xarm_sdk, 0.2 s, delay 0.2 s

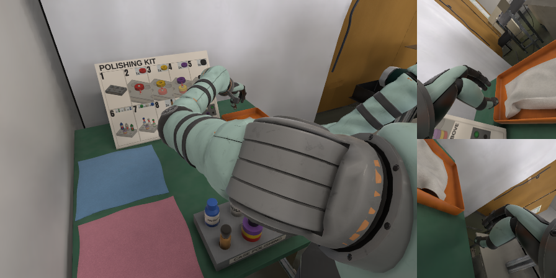R 556 -5 56, 34 -19 -92, 92 -14 37, 28, tips 13 19 104, 18 60 105, 3 60 105. L 707 270 117, 30 -11 -95, -79 53 -31, 28, tips 13 -19 104, 18 -60 105, 3 -60 105. Base. Camera -117 299 532, 81 8 -58, 10 -99 0
right.set_servo_cartesian([555.6, -5.5, 56.1, 158.0, 7.2, 78.4])
right.set_gripper_position(297)
right.move_thumb(12.9, 19.0, 104.3)
right.move_index(17.6, 59.8, 105.0)
right.move_middle(3.1, 59.8, 105.0)
left.set_servo_cartesian([707.3, 270.1, 117.1, -162.2, 4.1, -122.4])
left.set_gripper_position(294)
left.move_thumb(13.0, -19.2, 104.2)
left.move_index(17.6, -59.9, 105.0)
left.move_middle(3.4, -59.5, 105.4)
base.move(0.0, 0.0, 0.0)

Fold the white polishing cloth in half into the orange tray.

right.set_servo_cartesian([556.3, 9.2, 59.2, 160.6, 5.5, 77.3])
right.set_gripper_position(158)
right.move_thumb(13.0, 26.2, 104.4)
right.move_index(17.6, 53.0, 105.1)
right.move_middle(3.1, 51.4, 105.1)
left.set_servo_cartesian([707.3, 270.2, 117.2, -162.2, 4.1, -122.4])
left.set_gripper_position(297)
left.move_thumb(13.0, -19.3, 104.2)
left.move_index(17.3, -60.5, 105.0)
left.move_middle(3.3, -59.5, 105.4)
base.move(0.0, 0.1, 0.0)
